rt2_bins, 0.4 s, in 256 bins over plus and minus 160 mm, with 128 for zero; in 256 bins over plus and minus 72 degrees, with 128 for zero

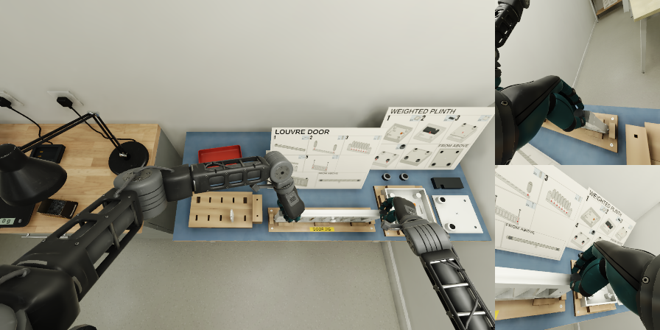R 480 -409 970, 1 0 -100, 98 -19 1, 13, tips 15 34 123, 24 61 125, 5 61 124, -10 43 56. L 389 -74 969, 0 1 -100, 62 79 0, 14, tips 15 -31 124, 24 -60 125, 6 -61 125, -10 -43 56. Base. Head 16 67. Camera 216 16 1732, 38 10 -92, 27 -96 0

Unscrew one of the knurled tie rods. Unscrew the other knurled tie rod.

0 128 129 128 128 128 169 255 127 123 130 128 130 129 128 130 129 128 128 128 128 128 128 128 128 169 254 128 130 129 128 127 128 128 127 128 128 128 128 128 128 128 128 128
